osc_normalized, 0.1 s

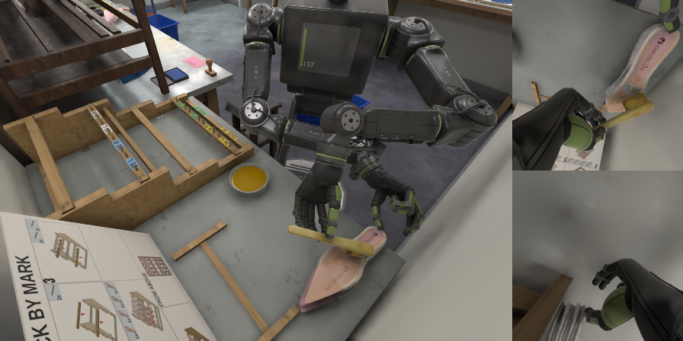R 522 253 853, 96 6 -27, -4 99 10, 41, tips 15 19 124, 23 74 125, 6 75 125, -10 40 66, -21 39 60. L 637 95 939, 94 27 -23, 11 41 91, 4, tips 13 -38 123, 21 -55 127, 4 -59 126, -12 -59 121, -28 -65 110. Base. Camera 901 40 1387, -63 -21 -75, -31 95 -1

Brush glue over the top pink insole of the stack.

[0.000, 0.000, 0.000, 0.000, 0.000, 0.000, 0.12, 0.000, 0.000, 0.000, 0.000, 0.000, 0.000, 0.000, 0.000, 0.000, 0.000, 0.000, 0.000, 0.000, 0.000, 0.000, -0.016, 0.029, 0.006, -0.029, -0.036, 0.099, 1.00, 0.000, 0.000, 0.000, 0.000, 0.000, 0.000, 0.000, 0.000, 0.000, 0.000, 0.000, 0.000, 0.000, 0.000, 0.000, 0.000, 0.000, 0.000]
